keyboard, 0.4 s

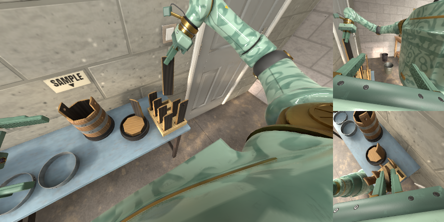R 2 252 457, -54 84 -2, -4 0 100, 12. L -254 209 66, 97 7 24, 23 19 -96, 110. Base. Head -30 53. Camera 627, 0 80 60, 100 0 0

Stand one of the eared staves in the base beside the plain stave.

R> a36 r33 s44 e16 x3
